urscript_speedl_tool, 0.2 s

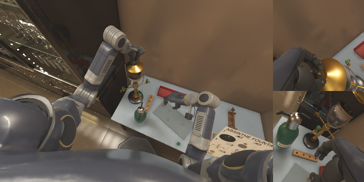R 216 611 247, -1 100 0, -78 -1 63, 39, tips 14 20 124, 24 73 125, 7 73 126, -10 40 66, -22 39 59. L -11 440 458, 1 100 -1, -50 0 -87, 16, tips 15 -30 124, 23 -61 126, 5 -61 125, -10 -43 56, -22 -42 51. Base. Head 12 60. Camera 936, 0 87 50, 100 0 0

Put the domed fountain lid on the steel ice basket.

speedl(in_tool([0.000, 0.000, 0.000, 0.00, 0.00, 0.00]), a=5) # right
rq_move(153) # right
set_thumb([0.000, 0.000, 0.000]) # right
set_index([0.000, 0.000, 0.000]) # right
set_middle([0.000, 0.000, 0.000]) # right
set_ring([0.000, 0.000, 0.000]) # right
set_little([0.000, 0.000, 0.000]) # right
speedl(in_tool([0.003, -0.031, 0.042, 0.00, -0.01, -0.04]), a=5) # left
rq_move(253) # left
set_thumb([0.000, 0.000, 0.000]) # left
set_index([0.000, 0.000, 0.000]) # left
set_middle([0.000, 0.000, 0.000]) # left
set_ring([0.000, 0.000, 0.000]) # left
set_little([0.000, 0.000, 0.000]) # left
set_base([0.000, 0.000, 0.00])
set_head([0.00, 0.00])
